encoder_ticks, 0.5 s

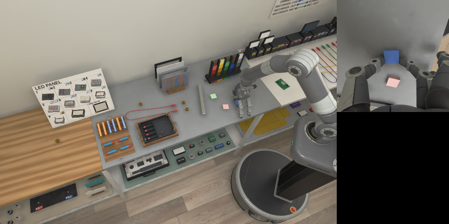R joints 3 39 -24 116 -141 -36 11, 500 -191 23, 0 0 -100, -65 76 0, 36, tips 0 -33 176, 30 115 164, 0 26 178, -30 116 164. Torso joints 795. Base. Camera 571 852 1334, 22 -50 -84, -92 -40 0
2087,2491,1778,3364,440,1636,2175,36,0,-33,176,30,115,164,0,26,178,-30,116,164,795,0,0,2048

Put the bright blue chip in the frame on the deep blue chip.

2119,2389,1795,3431,457,1676,2083,21,0,-29,175,30,106,171,0,21,177,-30,108,169,795,0,0,2048
